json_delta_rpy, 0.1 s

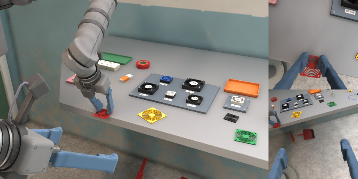R 546 -272 192, 31 75 -58, 93 -37 1, 124. L 437 141 21, 7 45 -89, 99 -15 0, 24. Camera 747 -659 537, -22 86 -47, 97 24 -1

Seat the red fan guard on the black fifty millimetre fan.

{"left": {"position": {"x": 1.0, "y": 0.1, "z": 4.0}, "rotation": {"roll": 0.2, "pitch": -0.2, "yaw": 0.1}, "grip": 0.47}}
